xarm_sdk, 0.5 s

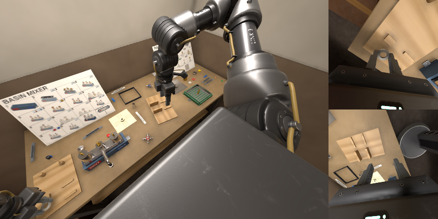R 399 -300 233, 0 0 -100, -96 27 0, 57. L 398 353 44, 0 0 -100, 47 -88 0, 30. Base. Camera 107 -48 643, 47 -40 -79, -65 -76 0
right.set_servo_cartesian([399.2, -299.6, 233.1, -179.8, -0.1, -105.9])
right.set_gripper_position(444)
left.set_servo_cartesian([397.6, 353.1, 43.8, 179.9, 0.0, 28.3])
left.set_gripper_position(234)
base.move(0.0, 0.0, 0.0)

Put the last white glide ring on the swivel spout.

right.set_servo_cartesian([399.1, -300.3, 232.9, -179.8, -0.1, -105.9])
left.set_servo_cartesian([421.0, 250.5, 113.3, 180.2, -0.1, 17.7])
left.set_gripper_position(159)
